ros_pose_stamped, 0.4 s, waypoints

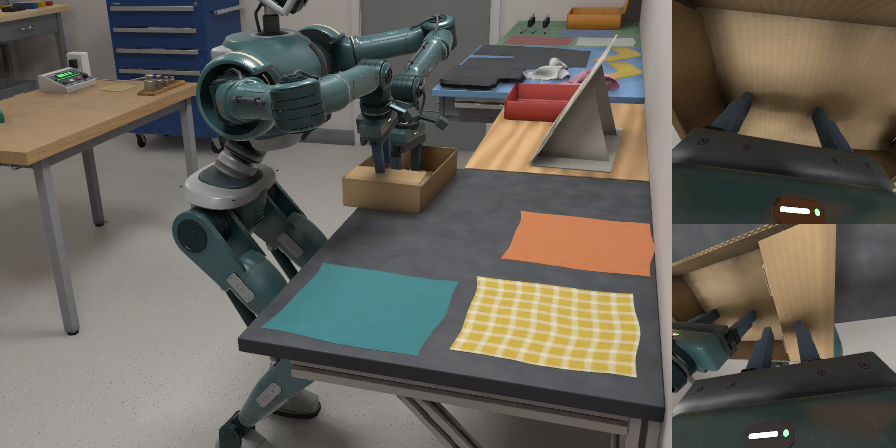R 316 -78 868, 0 26 -97, -3 -97 -26, 30. L 329 58 795, 1 0 -100, -19 -98 0, 85. Base. Camera 809 -1572 1358, -35 86 -37, 93 36 -4
right_pose: {position: {x: 0.3165, y: -0.0781, z: 0.8679}, orientation: {x: -0.992, y: 0.016, z: 0.000, w: 0.129}}
right_gripper: {position: 0.0303}
left_pose: {position: {x: 0.3293, y: 0.0583, z: 0.7949}, orientation: {x: 0.995, y: -0.095, z: 0.004, w: 0.000}}
left_gripper: {position: 0.0848}
base: {forward: 0.0000, left: 0.0000, turn_left: 0.000}

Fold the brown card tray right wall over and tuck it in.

right_pose: {position: {x: 0.3158, y: -0.0853, z: 0.8597}, orientation: {x: -1.000, y: 0.016, z: 0.004, w: 0.026}}
right_gripper: {position: 0.0004}
left_pose: {position: {x: 0.3268, y: 0.0589, z: 0.7890}, orientation: {x: 0.995, y: -0.097, z: -0.001, w: 0.000}}
left_gripper: {position: 0.0850}
